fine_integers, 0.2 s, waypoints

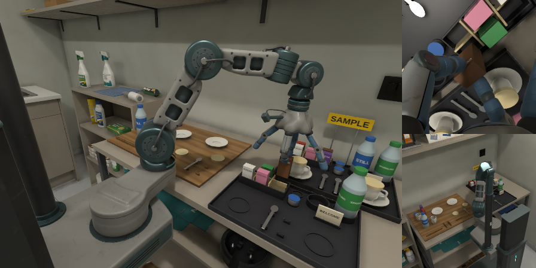R 492 -288 999, -1 0 -100, 100 1 -1, 21, tips 0 -18 158, 107 0 151, 0 21 158, -107 0 151. Base. Camera -156 -414 1319, 74 55 -39, 60 -80 3
49206,-28769,99916,-22101,-22244,53,2069,0,-1838,15771,10651,0,15064,0,2131,15773,-10677,0,15086,0,0,0

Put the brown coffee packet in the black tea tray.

49178,-28717,99264,-22152,-22300,22,577,0,-1498,15643,10617,0,15084,0,1330,15442,-10684,0,15080,3,0,2
